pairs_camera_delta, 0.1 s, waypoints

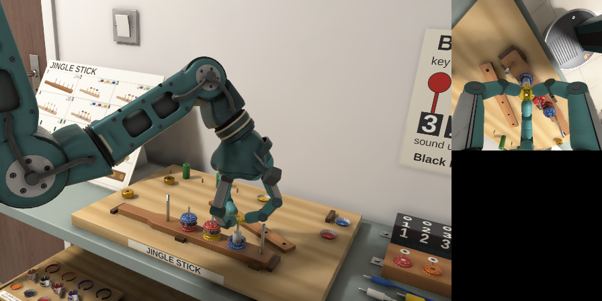R 20 121 660, -6 94 33, -100 -8 5, 22, tips 0 -20 136, 16 9 136, -16 9 136. Base. Camera 414, 5 -94 -33

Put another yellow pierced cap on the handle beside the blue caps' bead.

position x=+1 y=+3 z=+1 rotation rx=-0.1 ry=-0.4 rz=-0.6 grip=-14 thumb thumb_x=+0 thumb_y=+6 thumb_z=-3 index index_x=-7 index_y=-6 index_z=-5 middle middle_x=+7 middle_y=-7 middle_z=-5 | base forward=+0 left=+0 turn_left=+0.0
